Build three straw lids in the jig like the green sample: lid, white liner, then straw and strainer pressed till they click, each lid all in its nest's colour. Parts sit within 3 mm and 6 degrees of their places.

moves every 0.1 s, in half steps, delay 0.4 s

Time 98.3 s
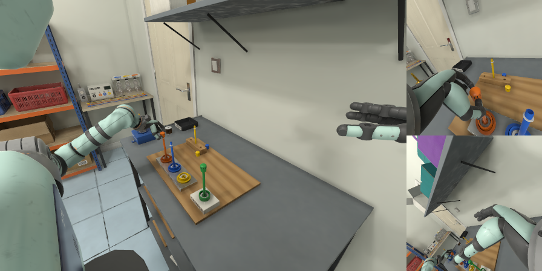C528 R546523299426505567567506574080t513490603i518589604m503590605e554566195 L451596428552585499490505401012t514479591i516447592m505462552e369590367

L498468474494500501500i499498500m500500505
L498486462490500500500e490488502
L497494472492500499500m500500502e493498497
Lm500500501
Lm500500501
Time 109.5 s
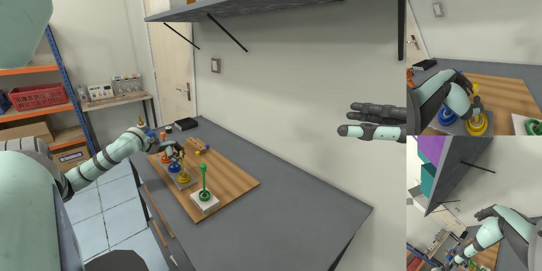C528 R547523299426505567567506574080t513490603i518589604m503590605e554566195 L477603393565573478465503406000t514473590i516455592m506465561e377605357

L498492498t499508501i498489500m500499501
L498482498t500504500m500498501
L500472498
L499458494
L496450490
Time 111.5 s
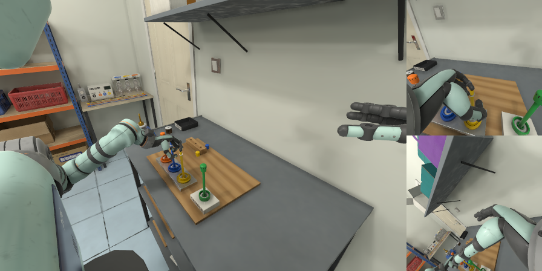C528 R546523299426505567567506574080t513490603i518589604m503590605e554566195 L475594388565572476465500406016t514481591i515442590m506463562e375600362

hold
Li496493506
Li496492507
Li495491507
hold
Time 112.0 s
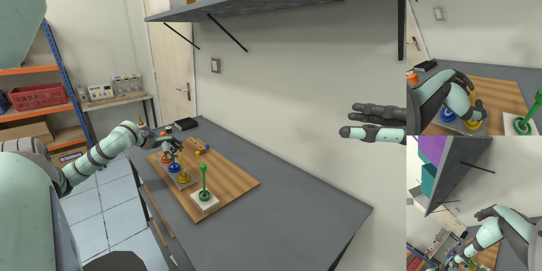C528 R546523298426505567567506574080t513490603i518589604m503590605e554566195 L475595388565572477465502407015t514481591i516443588m506463562e376602360

Li495492506
L500514502t499505500i493486505
L500496500494500503500t498510501i491478504
L500482500t499514506i492472506
L500476500i493476504
L505470517498494502500t500506504i496489502
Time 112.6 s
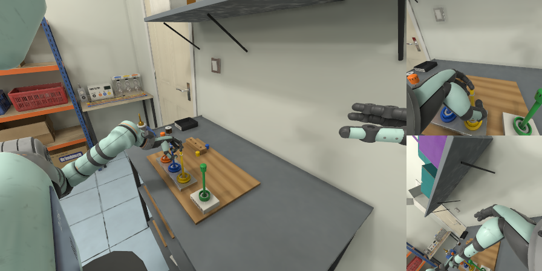C528 R546523298426505567567506574080t513490603i518589604m503590605e554566195 L475595388565572477465502407016t514481591i515441590m506463562e376602360

L512466551501482508500i502508501
L521476578502474514500i503514500
L527496589503470516500e559474549
L527512591505468515500e563486536
L527522591503468516500i501502500e563490528
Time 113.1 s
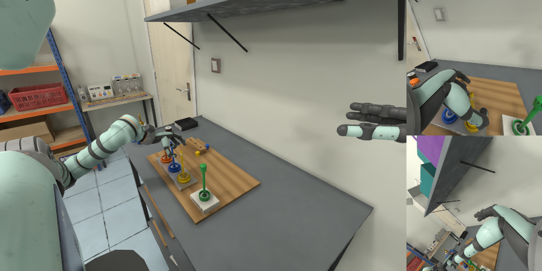C528 R547523300426505567567506574080t513490603i518589604m503590605e554566195 L476590390564573477466500406046t513495596i509411597m506463562e377597366

L527528589503468516500e567494523
L526534587503468516500
L526538585501468516500
L526540583499470516500
L526542585499468516500
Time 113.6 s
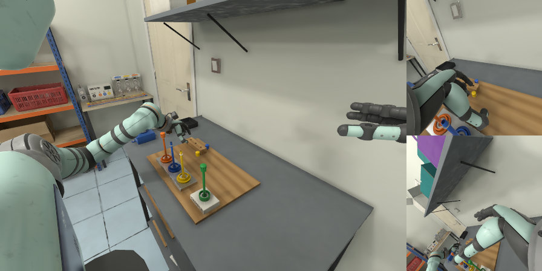C528 R547523299426505567567506574080t513490603i518589604m503590605e554566195 L482591414557582495493498400039t513496597i512425597m506463562e391590378

L526544585499468516500
L523542577498472514500
L518536562498476512500
L514526546500482510500
L509516531499488506500
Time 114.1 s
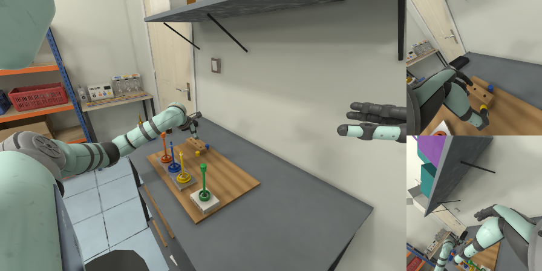C528 R547523299426505567567506574080t513490603i518589604m503590605e554566195 L489602439543590508522498402039t513496597i513425597m506463562e411588383

L505510517500492502500
hold
hold
hold
hold
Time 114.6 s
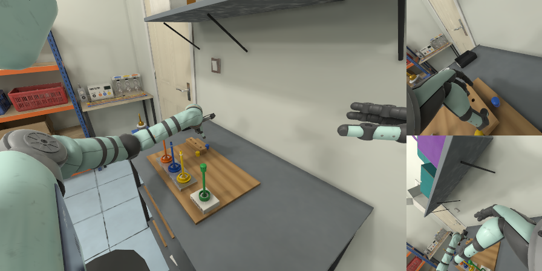C528 R547523299426505567567506574080t513490603i518589604m503590605e554566195 L494611455531594513541499409039t513496597i513425597m506463562e430581384

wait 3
Le499488506
L500498498e490470516
Le485456523
Le485452523
Le489450520
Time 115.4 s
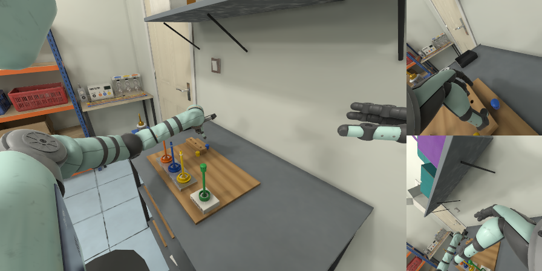C528 R547523299426505567567506574080t513490603i518589604m503590605e554566195 L494612456531594514543499409039t513496597i513425597m506463562e431581384

L498496498498500500500e495448517
Le498448514
Le502450510
Le505450507
Le509450505
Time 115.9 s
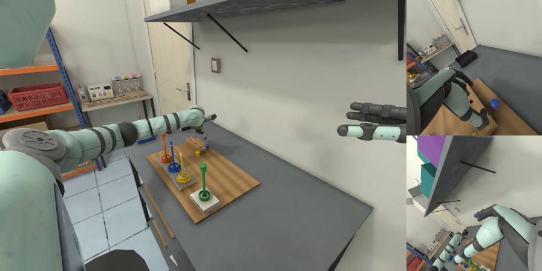C528 R547523299426505567567506574080t513490603i518589604m503590605e554566195 L495612456530594514543500410039t513496597i513425597m506463562e427570389

L497498496e512454502
Le514460500
L498496498
hold
hold
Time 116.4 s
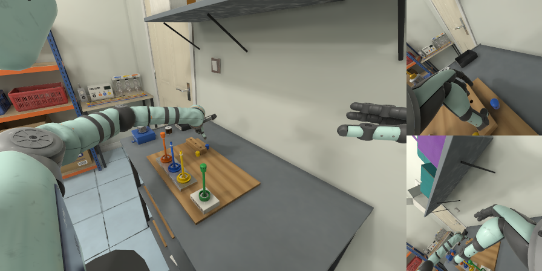C528 R547523299426505567567506574080t513490603i518589604m503590605e554566195 L495612456530594514543499410039t513496597i513425597m506463562e427556392

L504510501499500506500t500498497i500503497
L511528504498500511500t500492494i500508494
L515544506t501489495i501512495
L515552506498500502500t501490496i501511497
L513554506t501490498i501509499
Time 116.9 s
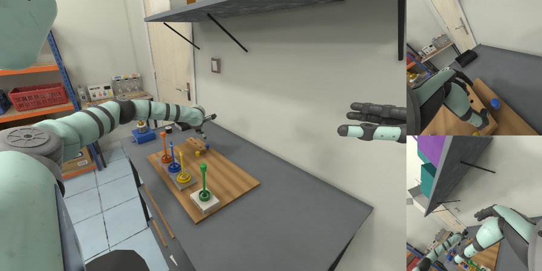C528 R547523299426505567567506574080t513490603i518589604m503590605e554566195 L495612456530594513543499410039t513496597i513425597m506463562e428551393

L513552504t501490500i501511500
L509540503t501492500i501505500
L504524501i501505500
L500510500502500500500t500496500i500501500
L497502496t499505499i500503499
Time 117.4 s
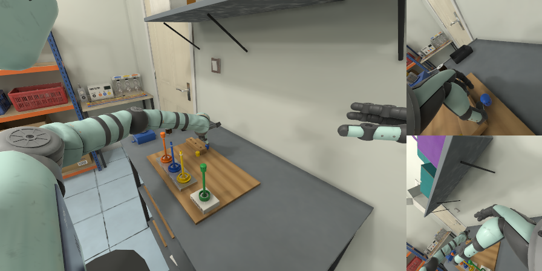C528 R547523299426505567567506574080t513490603i518589604m503590605e554566195 L499624458525596511543499410019t514483590i514439592m506463562e440560388

L497500496t499503499i500505498m500500498
Lt500500498i501506497m500500497
hold
Lt501495499i501505499m500500497
Li501505499
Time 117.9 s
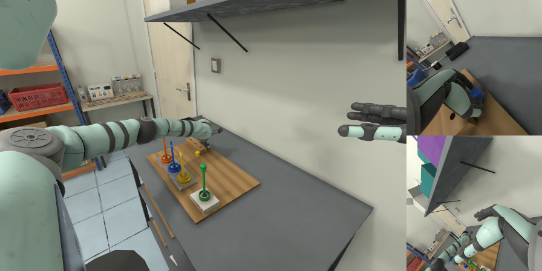C528 R547523299426505567567506574080t513490603i518589604m503590605e554566195 L500631459525596512543500410009t514476591i515446592m506463562e446566384

Lt500496499i501506499m500500497
hold
Lm500500497
L498496498
L498484498
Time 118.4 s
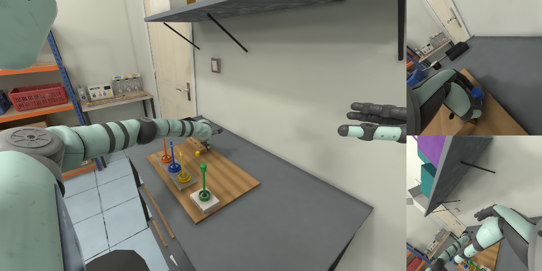C528 R547523299426505567567506574080t513490603i518589604m503590605e554566195 L500631459525596512543500410008t515477590i515449591m506463558e446566384

L495468495i501507497m500499498
L480446479500504500500e441448536
L465428459500508500500
L451424447500510500500
L448426442500512502500
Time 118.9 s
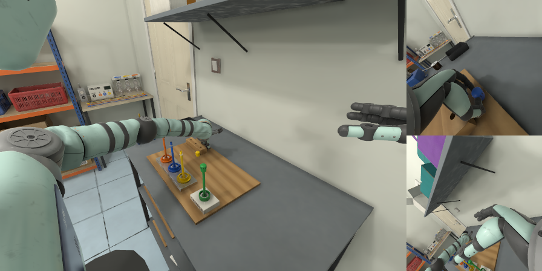C528 R547523299426505567567506574080t513490603i518589604m503590605e554566195 L501630459525596512543500410008t515477591i515449592m506463555e446565384

L446432440498512502500
L447434438498510502500
L447438436498510500500
L443442434498510500500
L440446433500512502500
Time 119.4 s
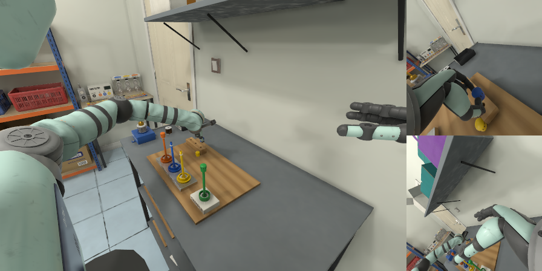C528 R546523299426505567567506574080t513490603i518589604m503590605e554566195 L492613448526596511536501407008t515477591i515449592m506462553e423549393

L440448431500512502500
L440452429498510502500
L440458429498510502500
L445468436498510502500
L455478449498508502500
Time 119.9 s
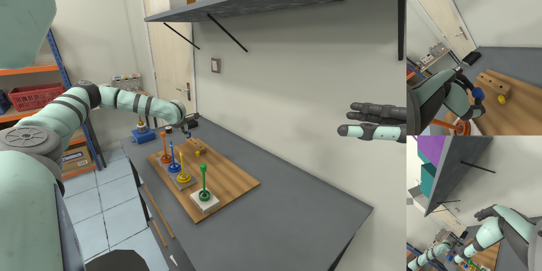C528 R547523299426505567567506574080t513490603i518589604m503590605e554566195 L477598431526596510526502404008t515477591i515449592m506462553e400536392

L468486463
L480492475498502500500
L490496487
hold
L498498498
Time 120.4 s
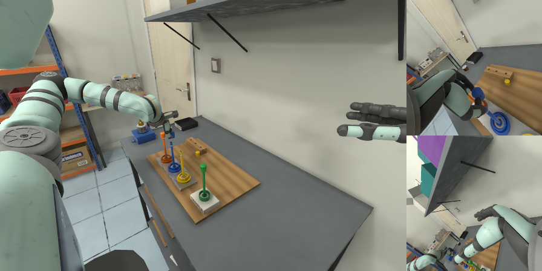C528 R546523299426505567567506574080t513490603i518589604m503590605e554566195 L462588414526596507517503402008t515477591i515449592m506462553e382528385

hold
L500498498
L504508499502502502500
L508520499505502503500
L508520501
L506516501
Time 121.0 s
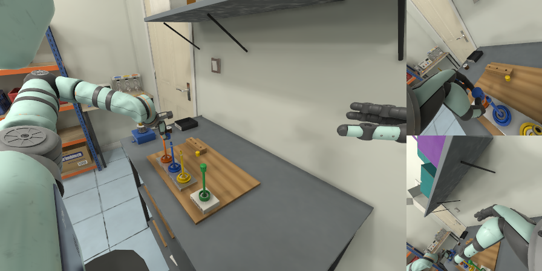C528 R547523299426505567567506574080t513490603i518589604m503590605e554566195 L459588411526596506517502401008t515477591i515449592m506462553e379527383

L502514500
L498514498
L498512498
L500508498
L500504498
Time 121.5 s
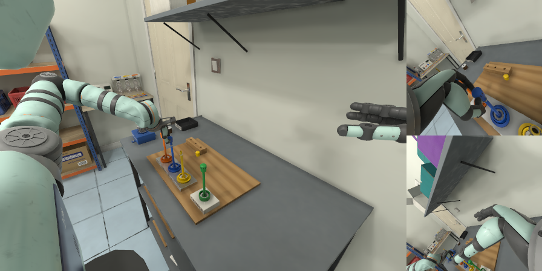C528 R547523299426505567567506574080t513490603i518589604m503590605e554566195 L461592411524597508516504401008t515477591i515449592m506462553e383529385

hold
hold
hold
hold
hold
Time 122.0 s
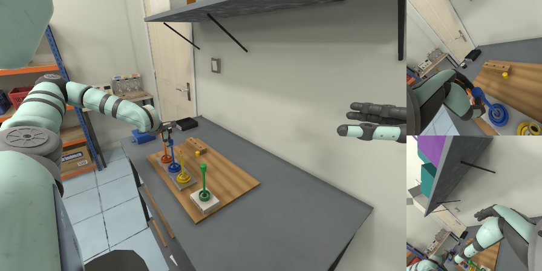C528 R547523299426505567567506574080t513490603i518589604m503590605e554566195 L461596411524597508516504401008t515476591i515449592m506462553e383530386

hold
L498498498i501505498
Lt499499499i500502499
Lt500501500i500499500
Lt500502500i500499500
Lt500503500i500498500
L498496500t500503500i500498500
Lt499506500i499493500m500500501
L498492498t499507501i499490500m500501505
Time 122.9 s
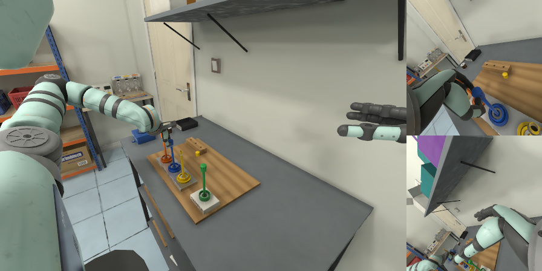C528 R547523299426505567567506574080t513490603i518589604m503590605e554566195 L461595411524597508516504401009t515477591i515448592m506462553e383530386

L499478494t499504500m500500505
L502466488m500500505
L510472474496500499500m500500505
L514488463492500499500e517492505
L510496474
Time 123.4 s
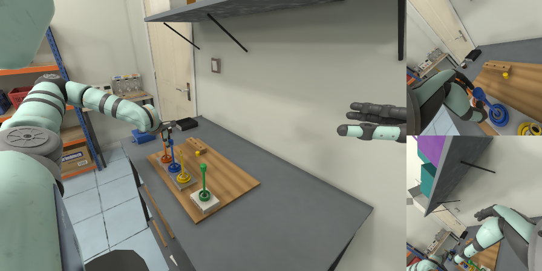C528 R547523299426505567567506574080t513490603i518589604m503590605e554566195 L461595411524597508516504401021t514485591i514439592m506463556e383530386

hold
L498498498
hold
hold
hold
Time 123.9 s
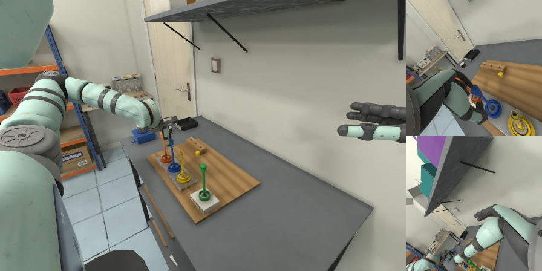C528 R547523299426505567567506574080t513490603i518589604m503590605e554566195 L464590405525597505516501401023t514485591i514436592m506463562e385528386

L500500498498500498500
L500504498
L500506500
L500508500
L500512500
L500514500i499499501
L500514502i499498502
